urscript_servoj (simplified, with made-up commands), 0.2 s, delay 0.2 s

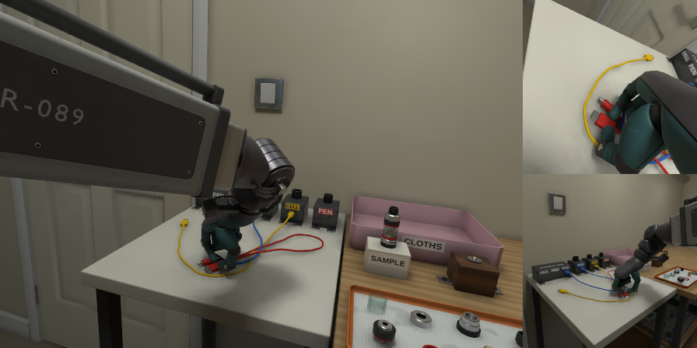R joints 27 74 21 35 -70 -88, 530 -136 4, -4 -4 -100, 65 76 -6, 0, tips 16 35 106, 19 59 104, 7 33 70, -8 29 64, -17 30 57. Torso joints 707. Base. Camera 36 -300 302, 96 18 -22, 20 -98 6
servoj([0.4774, 1.2944, 0.021, 0.6145, -1.2176, -1.5395])
rq_move(255)
set_thumb([0.016, 0.035, 0.106])
set_index([0.019, 0.059, 0.104])
set_middle([0.007, 0.033, 0.070])
set_ring([-0.008, 0.029, 0.064])
set_little([-0.017, 0.030, 0.057])
set_torso([0.707])
set_base([0.000, 0.000, 0.0000])

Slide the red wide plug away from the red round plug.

servoj([0.5596, 1.3279, 0.031, 0.6007, -1.3540, -1.6721])
rq_move(253)
set_thumb([0.019, 0.045, 0.098])
set_index([0.021, 0.048, 0.098])
set_middle([0.006, 0.033, 0.071])
set_little([-0.016, 0.031, 0.058])
